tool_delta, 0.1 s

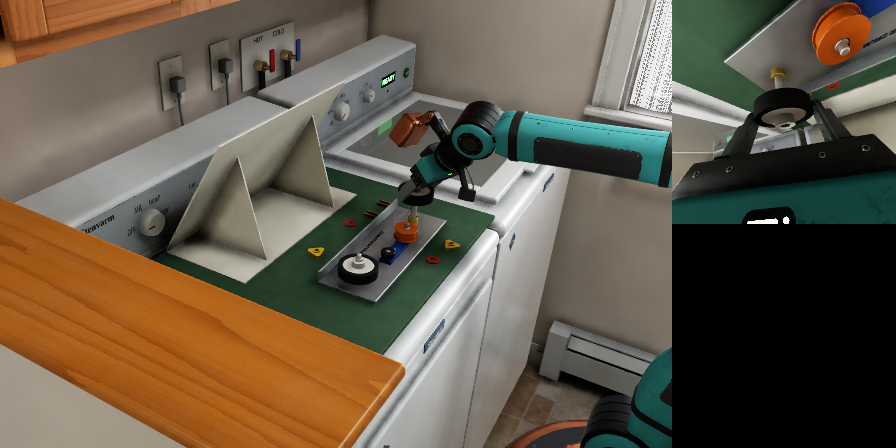R 188 648 1252, -38 80 46, -77 0 -64, 74. Camera 743, 2 51 86, 100 -3 0

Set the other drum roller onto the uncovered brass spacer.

R505500507500500500490
